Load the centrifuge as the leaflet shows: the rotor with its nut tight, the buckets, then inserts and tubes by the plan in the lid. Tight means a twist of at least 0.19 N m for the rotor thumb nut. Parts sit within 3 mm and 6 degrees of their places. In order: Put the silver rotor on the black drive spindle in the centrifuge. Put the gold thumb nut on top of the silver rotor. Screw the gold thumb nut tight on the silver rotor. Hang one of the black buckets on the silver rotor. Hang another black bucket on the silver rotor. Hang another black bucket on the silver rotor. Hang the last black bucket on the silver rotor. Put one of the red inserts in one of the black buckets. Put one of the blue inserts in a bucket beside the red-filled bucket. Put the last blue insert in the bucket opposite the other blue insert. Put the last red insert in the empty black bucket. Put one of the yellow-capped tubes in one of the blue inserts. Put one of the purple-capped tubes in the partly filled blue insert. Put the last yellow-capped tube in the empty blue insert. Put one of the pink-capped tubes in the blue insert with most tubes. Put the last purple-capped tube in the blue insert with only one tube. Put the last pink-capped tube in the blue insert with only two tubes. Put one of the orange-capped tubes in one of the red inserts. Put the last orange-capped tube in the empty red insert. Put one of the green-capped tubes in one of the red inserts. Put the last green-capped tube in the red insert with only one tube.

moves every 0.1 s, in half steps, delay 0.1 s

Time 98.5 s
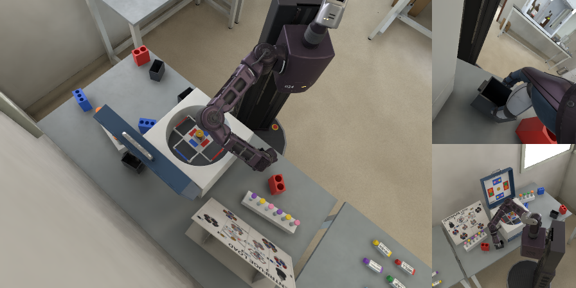C567 R579781351493599510583500555045t513510604i520568605m506568605r492534553l482533548e512708360

R502496502r500500498
R502490502r500500498l500500498
R502480502t502529493m500486496r500500498l500500498
R502470500
R502466500r500500498l500500498
R502464502e494478502
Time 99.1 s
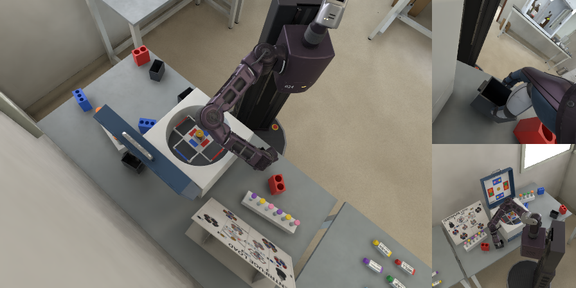C567 R579777351493599510583500555044t513510605i520567605m505567605r492534550l482533545e511706360

R502472502e494480502
R502480502r499501499l500501499
hold
hold
hold
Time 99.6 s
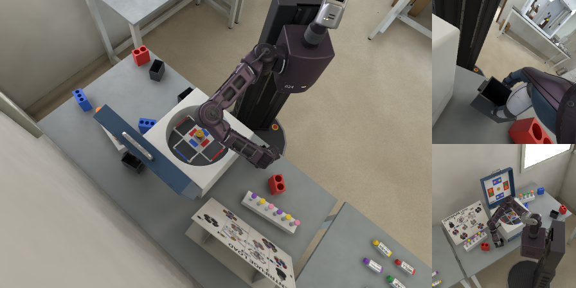C567 R579772351493599510583500555044t513510605i520567605m505567605r491534548l482534543e511703360

R502490500r500501499l500501499
R502478500
R500458498500506500500
R496440494500512500500
R489418485500520500500
